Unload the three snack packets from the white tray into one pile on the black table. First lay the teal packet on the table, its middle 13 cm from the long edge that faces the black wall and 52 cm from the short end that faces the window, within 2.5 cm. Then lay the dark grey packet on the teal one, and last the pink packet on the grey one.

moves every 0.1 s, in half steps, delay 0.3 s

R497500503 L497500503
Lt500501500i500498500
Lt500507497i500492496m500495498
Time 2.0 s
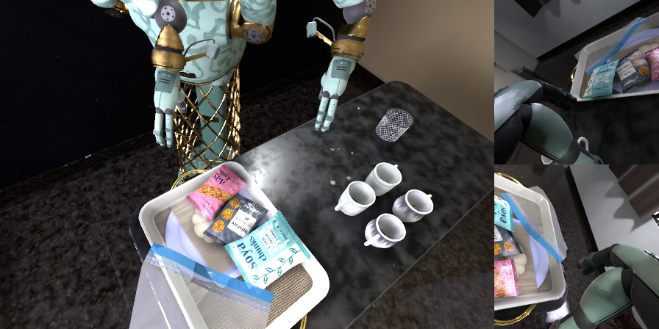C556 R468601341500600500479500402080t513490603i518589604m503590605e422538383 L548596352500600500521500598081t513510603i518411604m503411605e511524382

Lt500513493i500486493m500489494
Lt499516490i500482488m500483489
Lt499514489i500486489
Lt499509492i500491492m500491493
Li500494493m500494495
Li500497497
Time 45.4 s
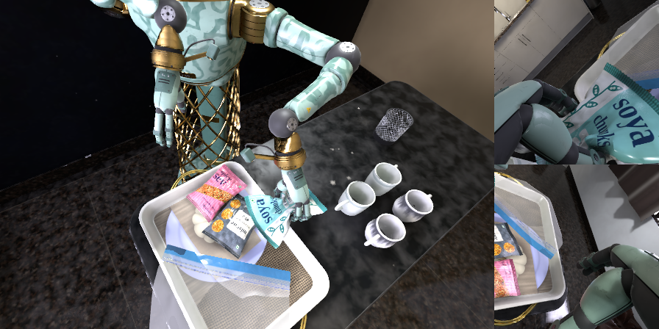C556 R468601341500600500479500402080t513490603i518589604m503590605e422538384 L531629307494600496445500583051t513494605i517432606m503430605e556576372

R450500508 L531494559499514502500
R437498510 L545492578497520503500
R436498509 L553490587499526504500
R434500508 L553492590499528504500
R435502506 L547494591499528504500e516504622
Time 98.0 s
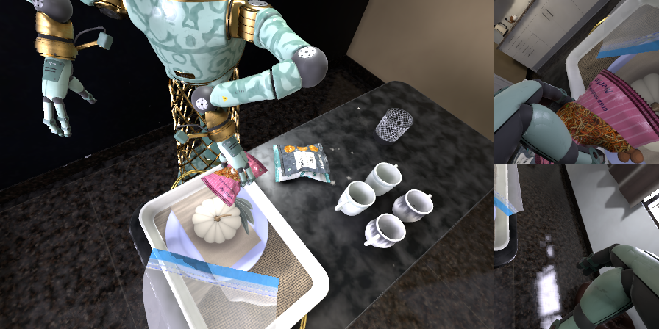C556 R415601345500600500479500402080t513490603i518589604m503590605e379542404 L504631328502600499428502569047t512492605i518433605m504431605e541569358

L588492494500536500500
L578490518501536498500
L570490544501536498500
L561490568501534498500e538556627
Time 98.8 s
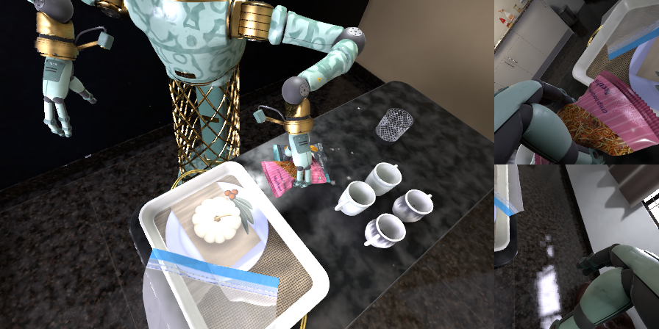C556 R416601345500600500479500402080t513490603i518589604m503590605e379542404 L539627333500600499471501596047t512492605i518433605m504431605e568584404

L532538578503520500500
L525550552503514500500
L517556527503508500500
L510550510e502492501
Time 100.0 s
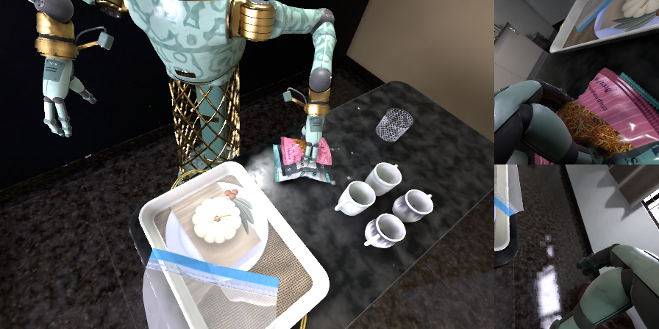C556 R416601345500600500479500402080t513490603i518589604m503590605e379542404 L552643358500600500494500600047t512492605i518433605m504431605e560588435

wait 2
Lt500499500i500499500m499500500
Lt500508500i500490500m500491500
Lt500520497i500477497m500480498
Lt500524494i500474494m500478497
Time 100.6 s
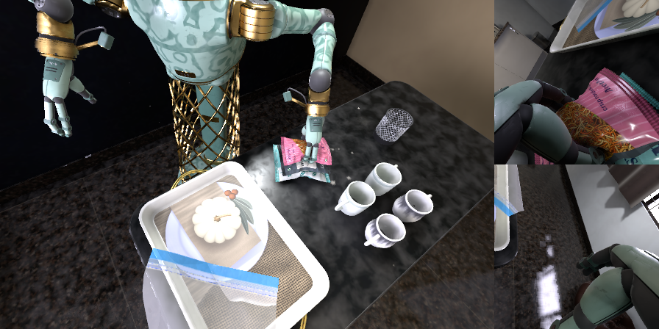C556 R416601345500600500479500402080t513490603i518589604m503590605e379542404 L552643358500600500494500600047t512492605i518433605m504431605e560588434

Lt500519494i500481494m500481495
Lt500510496m500489497
hold
Li500499500
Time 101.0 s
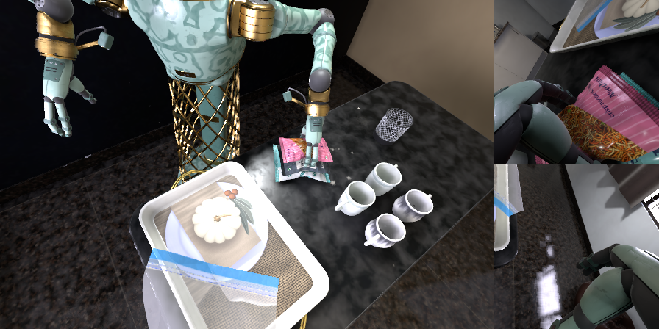C556 R416601345500600500479500402080t513490603i518589604m503590605e379542404 L552643358500600500494500600081t512515600i518406601m503408603e560588434

L499494502
L499478502
L499458502
L503440500
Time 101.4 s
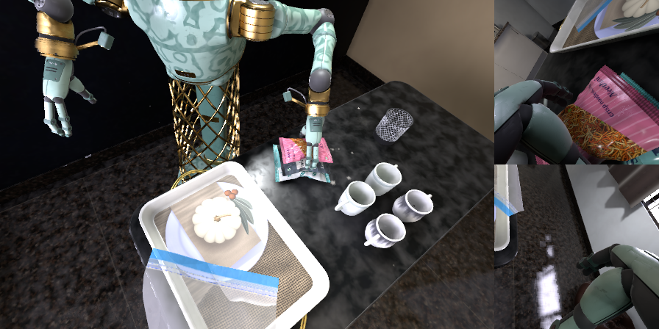C556 R416601345500600500479500402080t513490603i518589604m503590605e379542404 L552643358500600500494500600081t513519599i518403599m503403601e560588434

L505428497
L506426492
L509434489
L510446488
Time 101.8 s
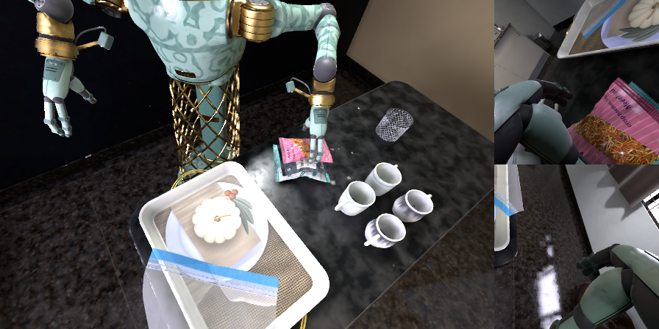C556 R416601345500600500479500402080t513490603i518589604m503590605e379542404 L553631357500600500494500600081t513519599i518403600m503403601e561584435

L509460489
L505480494
hold
hold
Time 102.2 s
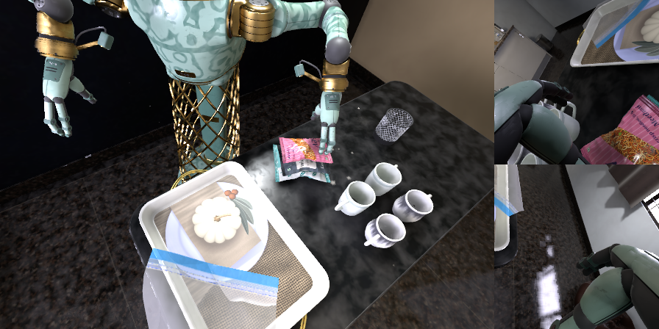C556 R416601345500600500479500402080t513490603i518589604m503590605e379542404 L555619354500600500494500600081t513519599i518403600m503403601e563581432

hold
hold
hold
hold
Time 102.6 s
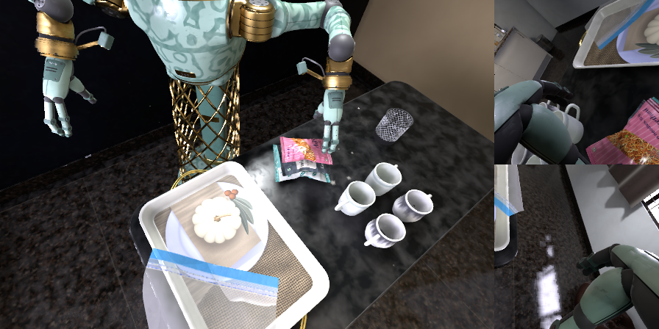C556 R416601345500600500479500402080t513490603i518589604m503590605e379542404 L555618354500600500494500600081t513519599i518403600m503403601e563581431

hold
hold
hold
hold
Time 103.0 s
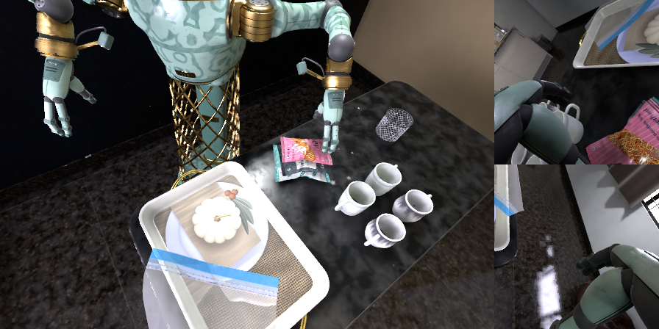C556 R416601345500600500479500402080t513490603i518589604m503590605e379542404 L555618354500600500494500600081t513519599i518403600m503403601e563581431

hold
hold
hold
hold
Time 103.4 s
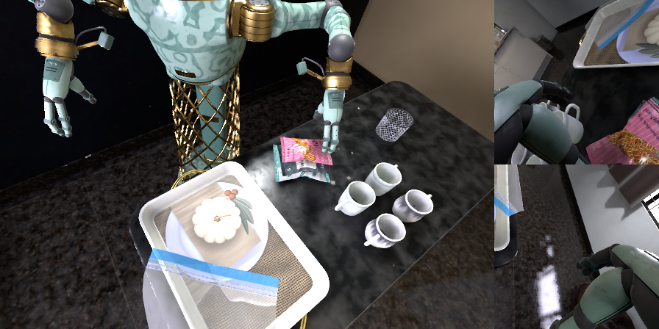C556 R416601345500600500479500402080t513490603i518589604m503590605e379542404 L555618354500600500494500600081t513519599i518403600m503403601e563581431

done
